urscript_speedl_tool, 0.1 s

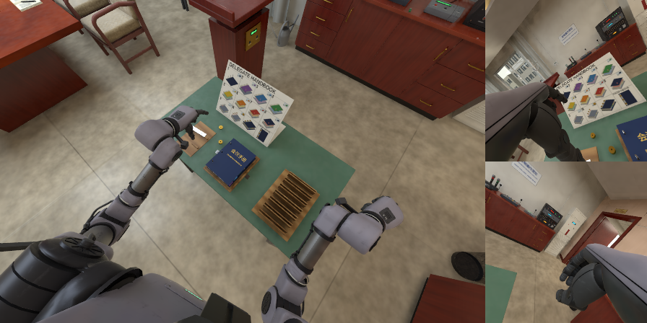R 440 584 82, 37 91 17, 83 -41 37, 15, tips 15 31 125, 22 61 125, 5 62 125, -12 62 121, -31 63 110. L -181 574 404, 15 94 31, -41 34 -85, 71, tips 15 12 123, 26 -104 124, 5 -44 74, -11 -40 67, -27 -38 60. Base. Camera 878, 0 92 39, 100 0 0

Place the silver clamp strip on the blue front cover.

speedl(in_tool([0.000, 0.000, 0.000, 0.00, 0.00, 0.00]), a=5) # right
rq_move(215) # right
set_thumb([0.000, 0.000, 0.000]) # right
set_index([0.000, 0.000, 0.000]) # right
set_middle([0.000, 0.000, 0.000]) # right
set_ring([0.000, 0.000, 0.000]) # right
set_little([0.000, 0.000, 0.000]) # right
speedl(in_tool([0.000, 0.000, 0.000, 0.00, 0.00, 0.00]), a=5) # left
rq_move(66) # left
set_thumb([0.000, 0.000, 0.000]) # left
set_index([0.000, 0.000, 0.000]) # left
set_middle([0.000, 0.000, 0.000]) # left
set_ring([0.000, 0.000, 0.000]) # left
set_little([0.000, 0.000, 0.000]) # left
set_base([0.160, -0.054, -0.39])
